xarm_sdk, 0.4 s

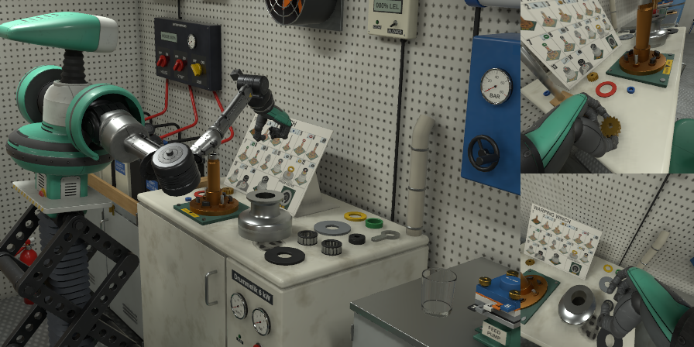R 450 -332 1115, 1 34 -94, 100 -1 0, 9, tips 18 30 106, 18 64 108, 7 43 74, -10 40 66, -21 39 59. L 456 254 825, -27 -32 -91, -76 65 0, 20, tips 15 -23 124, 15 -72 125, 6 -44 67, -9 -40 59, -21 -40 54. Base. Camera -666 -1875 1595, 55 78 -29, 82 -58 0
right.set_servo_cartesian([450.2, -331.6, 1115.1, 179.8, -20.0, 89.7])
right.set_gripper_position(80)
right.move_thumb(17.5, 29.7, 106.2)
right.move_index(17.8, 64.0, 108.3)
right.move_middle(6.6, 43.5, 73.8)
right.move_ring(-9.9, 39.9, 65.8)
right.move_little(-21.1, 38.9, 59.4)
left.set_servo_cartesian([455.7, 253.9, 825.3, -179.8, -24.9, -130.5])
left.set_gripper_position(179)
left.move_thumb(15.4, -22.6, 124.1)
left.move_index(15.1, -72.0, 125.0)
left.move_middle(6.3, -43.7, 67.1)
left.move_ring(-9.4, -40.1, 59.4)
left.move_little(-21.2, -39.8, 53.7)
base.move(0.0, 0.0, 0.0)

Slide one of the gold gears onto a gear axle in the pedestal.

right.set_servo_cartesian([450.2, -331.8, 1115.0, 179.8, -20.0, 89.7])
right.set_gripper_position(82)
right.move_thumb(17.6, 28.9, 106.2)
right.move_middle(6.6, 43.5, 73.9)
right.move_ring(-9.9, 40.2, 65.4)
right.move_little(-20.8, 38.8, 59.5)
left.set_servo_cartesian([459.9, 224.1, 856.6, -178.7, -25.0, -126.2])
left.set_gripper_position(48)
left.move_thumb(16.4, -36.6, 121.2)
left.move_index(16.6, -58.5, 122.3)
left.move_middle(6.3, -43.7, 64.1)
left.move_ring(-10.4, -41.1, 57.4)
left.move_little(-21.2, -40.8, 51.7)
